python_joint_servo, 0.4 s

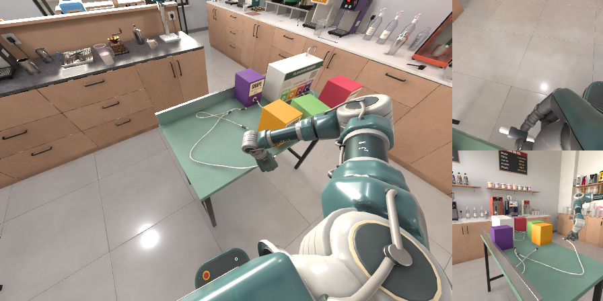R joints 83 60 -123 103 -115 85 60, 414 -400 63, 43 -50 -76, -90 -17 -39, 3, tips 16 34 124, 17 58 126, 7 45 62, -10 43 56, -22 42 51. Torso joints 831. Base. Camera 123 -34 685, 56 -24 -80, -40 -92 0
arm.servo_j([1.449, 1.043, -2.139, 1.805, -2.003, 1.489, 1.051])
arm.gripper.move(0.003)
arm.move_thumb(0.016, 0.034, 0.124)
arm.move_index(0.017, 0.058, 0.126)
arm.move_middle(0.007, 0.045, 0.062)
arm.move_ring(-0.010, 0.043, 0.056)
arm.move_little(-0.022, 0.042, 0.051)
torso.move(0.831)
base.move(0.000, 0.000, 0.000)

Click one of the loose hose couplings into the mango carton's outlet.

arm.servo_j([1.429, 1.277, -2.144, 1.912, -2.318, 1.292, 0.736])
arm.gripper.move(0.000)
arm.move_thumb(0.018, 0.049, 0.119)
arm.move_index(0.019, 0.043, 0.120)
arm.move_ring(-0.011, 0.043, 0.055)
arm.move_little(-0.021, 0.041, 0.051)
torso.move(0.832)
